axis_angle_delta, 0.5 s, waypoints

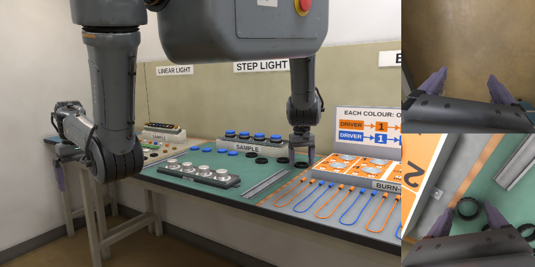R 307 -660 21, 0 0 -100, 57 82 0, 73. L 500 199 132, 0 0 -100, 0 100 0, 94. Base. Camera -436 466 450, 77 -61 -21, -63 -77 -6

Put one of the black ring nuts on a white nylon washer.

right position: 0.0 0.0 0.3; gripper: 5.1
left position: 0.0 0.0 0.0
base: 0.0 0.0 0.0
